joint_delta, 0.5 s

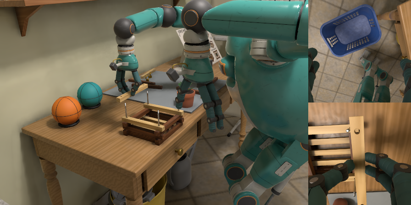R joints 124 23 -83 65 101 -87 98, 537 83 155, 1 -1 -100, 87 -49 1, 12, tips 0 -15 145, 12 14 146, -12 14 146. L joints 121 128 -85 131 -71 92 -27, 310 424 219, 0 0 -100, 56 -83 1, 126, tips 0 75 145, 12 -74 147, -12 -74 147. Torso joints 395. Base. Camera 359 1049 514, 8 -92 -39, -100 -7 -5

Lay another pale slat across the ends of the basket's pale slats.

R501503501529495506527488t500523489i500483493m500482492 B500500500
